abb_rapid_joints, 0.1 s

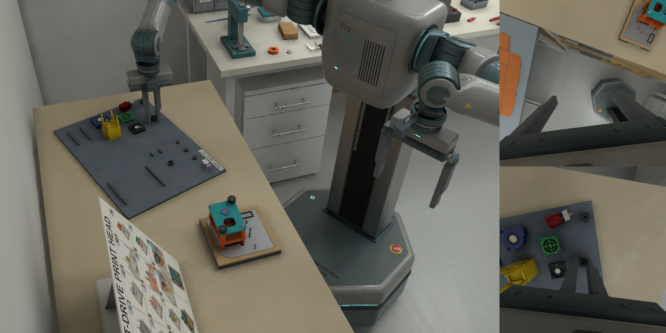R joints 93 76 -106 112 -94 78 -26, 489 -484 26, -1 -1 -100, -89 46 0, 19. L joints 109 66 -87 124 108 -102 61, 454 346 251, 0 0 -100, 0 -100 0, 128. Torso joints 645. Base. Camera 1342 647 1043, -58 -49 -66, -67 74 4
T_ROB_R: MoveAbsJ [93.0,76.4,-105.5,112.0,-94.3,78.4,-26.4], vmax, fine, tool0;
T_ROB_R: g_MoveTo 19.4;
T_ROB_L: MoveAbsJ [109.4,65.6,-87.2,124.3,108.4,-102.2,60.9], vmax, fine, tool0;
T_ROB_L: g_MoveTo 128.0;
Set_torso [644.6];
Set_base [0.0,0.0,0.0];

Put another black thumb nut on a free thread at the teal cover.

T_ROB_R: MoveAbsJ [95.3,73.2,-103.6,113.5,-92.2,82.0,-29.4], vmax, fine, tool0;
T_ROB_R: g_MoveTo 0.0;
T_ROB_L: MoveAbsJ [109.4,65.7,-87.2,124.3,108.4,-102.2,60.8], vmax, fine, tool0;
